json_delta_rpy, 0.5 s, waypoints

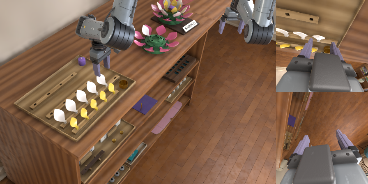R 273 -296 175, 0 0 -100, 0 -100 0, 94. L 97 379 95, -5 -7 -100, 76 -65 1, 61. Base. Camera -1085 437 1071, 71 -14 -69, -14 -99 6

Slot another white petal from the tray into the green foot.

{"right": {"position": {"x": 0.4, "y": -0.5, "z": 0.4}, "rotation": {"roll": -0.1, "pitch": 0.0, "yaw": 0.0}}, "left": {"position": {"x": -9.9, "y": 7.2, "z": -7.5}, "rotation": {"roll": -0.1, "pitch": 0.7, "yaw": 0.2}}, "base": {"forward": -0.1, "left": 0.0, "turn_left": 0.0}}
